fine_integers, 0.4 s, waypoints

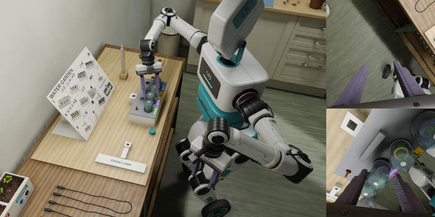R 362 -177 136, -1 42 -91, -100 0 1, 62. L 350 441 291, 0 0 -100, 51 -86 0, 60. Base. Camera 684 875 1148, -25 -66 -71, -95 29 6
36227,-17711,13559,-19856,19842,4412,6221,35020,44138,29064,30279,8272,25,6014,0,0,0

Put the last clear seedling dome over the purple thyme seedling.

36204,-17715,15057,-19866,19840,4366,6453,35005,44135,29092,30278,8271,30,6014,0,-1,4
